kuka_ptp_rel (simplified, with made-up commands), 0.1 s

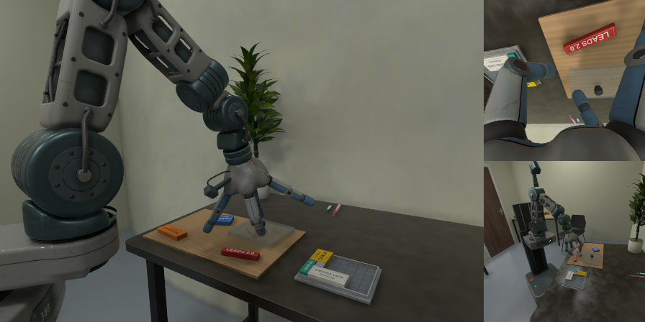R joints 5 -30 8 130 4 24 -45, 571 123 103, 31 7 -95, 35 92 19, 45, tips 0 -32 158, 124 0 138, 0 32 157, -124 0 138. Torso joints 522. Camera 313 -456 355, 35 92 -17, 93 -36 -2

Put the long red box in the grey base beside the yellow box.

PTP_REL {A1 -1.42, A2 0.79, A3 0.63, A4 -0.02, A5 -0.33, A6 1.49, A7 5.23}
GRIP(44.8)
